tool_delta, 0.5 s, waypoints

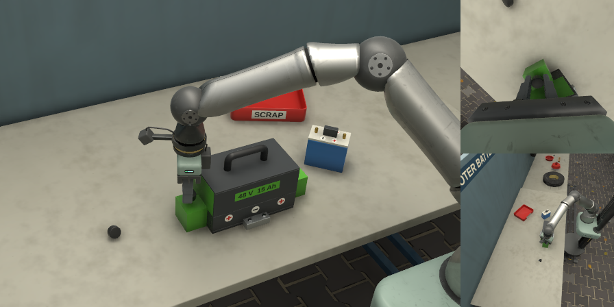R -28 993 1094, 0 100 0, -7 0 100, 24. Camera 1918, 4 63 78, 100 -6 0

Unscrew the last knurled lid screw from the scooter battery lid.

R497494500500500367494
